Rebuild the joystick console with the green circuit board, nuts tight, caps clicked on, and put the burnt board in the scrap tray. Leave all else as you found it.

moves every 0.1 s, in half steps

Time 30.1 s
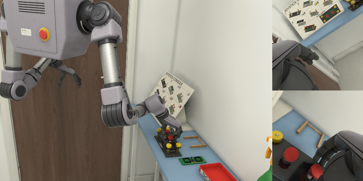C520 R553656509500600500598500522038t515520624i523573625m505573625r489540566l473538560e489592434 L407621578500600500406500465096t515512623i526395624m505394625r484394622l460398603e365601499

Rt500504500i500496500m500496500
Rt500505500i500495500m500495500
Ri500495500m500495500
Rt500504500i500495500m500495500
Rt500504500i500495500m500495500
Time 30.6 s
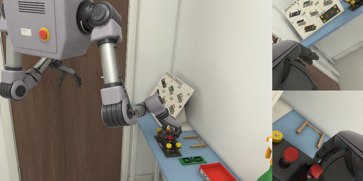C520 R553656509500600500598500522025t515526624i522567625m505566625r489540566l473538560e489592433 L407621578500600500406500465096t515512623i526395624m505394625r484394622l460398603e365601499

Rt500504500i500495500m500495500
Rt500504500i500495500m500499500
Rt500499500i500495500
Rt501511497i500495498m500494497r500500499l500500499
Rt502525492i499489496m500487495r500500497l500500497
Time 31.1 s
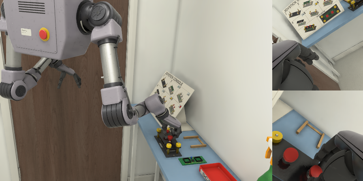C520 R553656509500600500598500522020t515528624i522562625m505564625r489540565l473538559e489592433 L407621578500600500406500465096t515512623i526395624m505394625r484394622l460398603e365601499

Rt503530489i499488495m500487494
Ri499487496m500487495r500500497l500500497
R500492500m500486495r500500497l500500498
R500480500t503527490l500500498
R502472499i499486495m500485494r500500497l500500498
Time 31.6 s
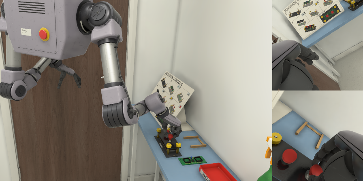C520 R553654509500600500598500522019t515530624i522563626m505564626r489540561l473538555e490591433 L407621578500600500406500465096t515512623i526395624m505394625r484394622l460398603e365601499

R502468499t503529488i499484494m500484492r500501497l500500498
R511472494501494502500t504530488m500483492l500501498
R525474487501486502500t504531487r500501498l500501498
R549480477500470500500i499484494r500501498l500501498
R565492469500456500500t504532486m500483492
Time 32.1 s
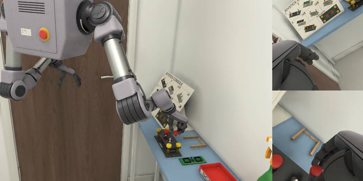C520 R560647506500600500593500538018t515530624i522562625m505564625r488542557l473539552e502582424 L407621578500600500406500465096t515512623i526395624m505394625r484394622l460398603e365601499

R570510466500448500500t505535484i499482493m500481491r500501499l500501499
R563530470500444500500t505536483i498481492r500501499
R544554477501442502500m500480490l500501499
R526570484501444502500
R512570494502456499500
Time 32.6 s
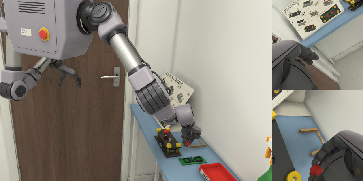C520 R573660499499600500562501578018t515530624i522562625m505564625r488543556l472540551e518570421 L407621577500600500406500465096t515512623i526395624m505394625r484394622l460398603e365601499

R504562500502470499500
R500548500500484500500
R500534500499494498500
R500520500499498498500
R500508500
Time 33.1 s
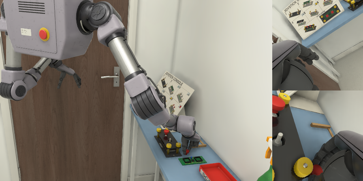C520 R573670500500600500553500585018t515530624i522562625m505564625r488543556l472540551e514578428 L407621578500600500406500465096t515512623i526395624m505394625r484394622l460398603e365601499

hold
hold
Rt504533485i499483493m500482491
Rt502516496i499492498m500492497
Rt500499500i500501500m500499500
Rm500501500
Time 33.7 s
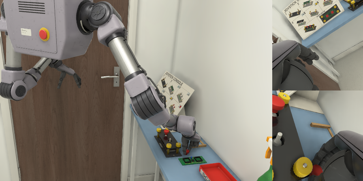C520 R573670499500600500553500585020t515529624i522563625m505564626r488543556l472540551e514578428 L407621578500600500406500465096t515512623i526395624m505394625r484394622l460398603e365601499

Ri500501500
Rt500500499m500501500
Rt500499500i500502500m500502500
Rt500495500i501506500m500505500r500499502l500499501
Rt500491500i501510499m500509499r500499505l500499504
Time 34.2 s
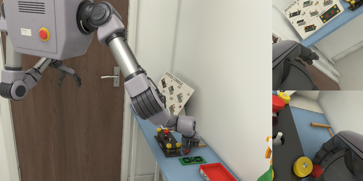C520 R573670499500600500553500585026t515526624i522566625m505568626r488542556l472540551e514578428 L407621578500600500406500465096t515512623i526395624m505394625r484394622l460398603e365601499

Rt500493500i501507500m500506500r500497506l501498506
Rt500497500m500503500r500498506l501498505
Rr500499505l500499504
Rr500500504l500500503
R498490501
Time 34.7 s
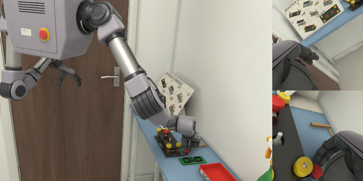C520 R573670499500600500553500585039t515520624i523574625m505574626r489540565l473538558e514578428 L407621578500600500406500465096t515512623i526395624m505394625r484394622l460398603e365601499

R498476501
R502454499500510500500
R500430500500522500500
R483418515500538500500
R465420536500550500500
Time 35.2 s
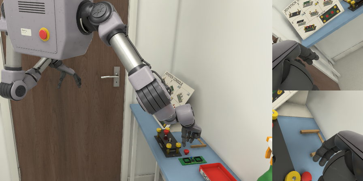C520 R572655500500600499566501575039t515520624i523573625m505574626r489540566l473538559e518569421 L407621577501600500406500465096t515512623i526395624m505394625r484394622l460398603e365601499

R448440556502558499500
R437468569502560499500
R430484574500556500500
R434494568500546500500
R446500557500534500500
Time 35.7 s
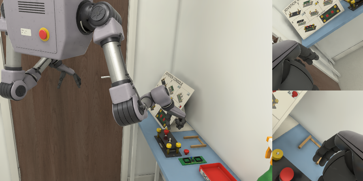C520 R556646517500600501594499533039t515520624i523573625m505574626r489540566l473538559e496591435 L407621578500600500406500465096t515512623i526395624m505394625r484394622l460398603e366601499

R456506545498522501500
R474510527498512501500
R490510512
R498508501
hold
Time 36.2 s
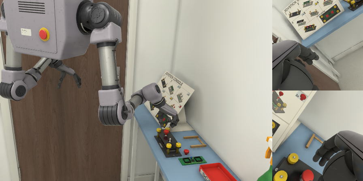C520 R550648524500600500597500522039t515520624i523573625m505574626r489540566l473538559e484598447 L407621578500600500406500465096t515512623i526395624m505394625r484394622l460398603e365601499

hold
hold
R502518499
R502534499
R500540500
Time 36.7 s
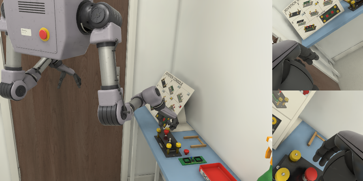C520 R550653524500600500597500522039t515520624i523573625m505574626r489540566l473538559e484598448 L407621578500600500406500465096t515512623i526395624m505394625r484394622l460398603e365601499

R498536501
R500522500
hold
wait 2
Rt500501500i500498500m500498500
Rt500505500i500495500m500495500
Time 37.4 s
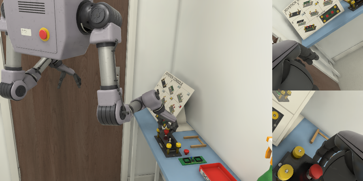C520 R550657524500600500597500522038t515520624i523573625m505573625r489540566l473538559e483599449 L407621578500600500406500465096t515512623i526395624m505394625r484394622l460398603e365601499

Ri500495500m500495500
Ri500495500m500495500
Rt500504500i500495500m500494500
Ri499495500m500495500
Rt500504500i499495500m500494500
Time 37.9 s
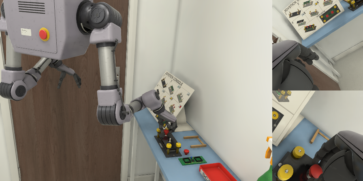C520 R550657524500600500597500522024t515526624i522565625m505565626r489540566l473538559e483599449 L407621578500600500406500465096t515512623i526395624m505394625r484394622l460398603e365601499

Rt500499500i499494500m500499500
Rt501506499i500496499m500496499
Rt502521493i499491496m500490495r500500498l500500498
Rt504535487i499485494m500485493r500500497
Rt503528490i499488495m500488494l500500497
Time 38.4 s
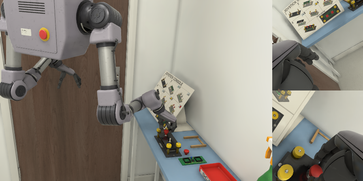C520 R550657524500600500597500522019t515528624i522562625m505562625r489540564l473538558e483599449 L407621578500600500406500465096t515512623i526395624m505394625r484394622l460398603e365601499

R500498500i499487495m500487494r500500497
R500488500r500500497l500500498
R500476500l500500498
R500470500i499487496r500500497l500500498
R504470503500498500500t503528489i499486495m500486493l500501498
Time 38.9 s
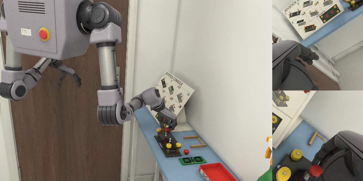C520 R550652524500600500597500522019t515529624i522562625m505563625r489540560l473538554e484599448 L407621578500600500406500465096t515512623i526395624m505394625r484394622l460398603e365601499

R518482513500486500500r500501497l500501498
R536494526500470500500i499485495m500485493l500501498
R553510538501452502500t503529489l500501498
R559528544501438502500t504531488i499483494m500484493r500501499
R555542541500434500500t504534485i499482493m500482491l500501499
